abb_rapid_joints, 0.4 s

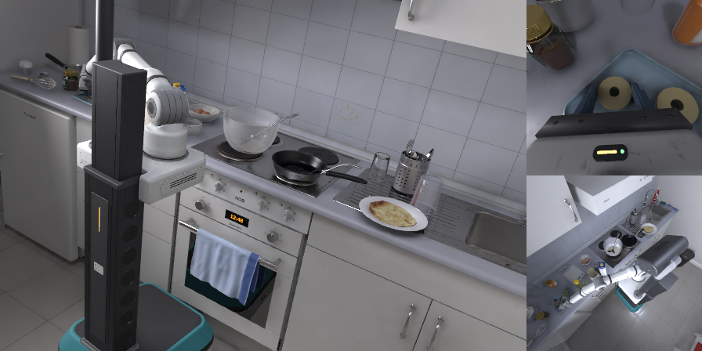R joints -72 73 51 -65 23 -98, 406 804 19, 54 53 -65, 70 -71 0, 62. Torso joints 592. Base. Camera -1065 -1057 771, 78 46 -42, 56 -81 16
MoveAbsJ [-71.8,73.1,50.9,-64.7,22.5,-98.4], vmax, fine, tool0;
g_MoveTo 61.7;
Set_torso [591.6];
Set_base [0.0,0.0,0.0];

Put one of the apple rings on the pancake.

MoveAbsJ [-71.7,67.6,53.8,-60.3,25.7,-103.5], vmax, fine, tool0;
g_MoveTo 57.1;
Set_base [0.2,0.0,0.0];
